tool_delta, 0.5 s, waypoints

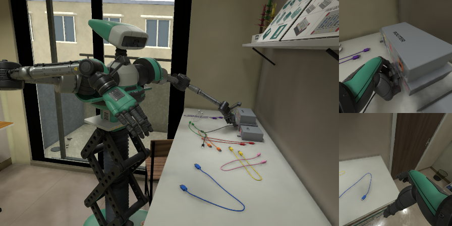R -85 246 677, 37 88 29, 61 0 -79, 96, tips 15 -12 123, 21 106 124, 4 106 125, -13 107 122, -28 104 102. L 518 548 1560, 48 87 -11, -23 0 -97, 4, tips 17 -33 106, 18 -59 108, 7 -45 63, -10 -43 56, -22 -42 51. Base. Camera 568, 2 29 96, 100 -5 0

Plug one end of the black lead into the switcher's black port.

R501501501500500500500 L506502505499500500496t503484491i503516490m500500500r500500500l501500501 B500500500
